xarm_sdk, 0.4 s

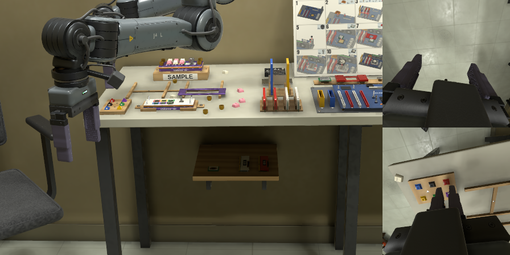R 479 -60 69, 0 0 -100, 27 -96 0, 13. L 166 627 169, 0 0 -100, 0 -100 0, 94. Base. Camera -470 1595 616, 36 -87 -35, -93 -37 -5
right.set_servo_cartesian([478.6, -60.5, 69.3, -179.9, 0.1, 15.9])
right.set_gripper_position(120)
left.set_servo_cartesian([166.0, 626.9, 168.9, -180.0, 0.0, 0.0])
left.set_gripper_position(850)
base.move(0.0, 0.0, 0.0)

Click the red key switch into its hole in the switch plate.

right.set_servo_cartesian([478.6, -60.7, 47.7, -179.9, 0.1, 15.9])
left.set_servo_cartesian([166.1, 626.9, 168.9, -180.0, 0.0, 0.0])
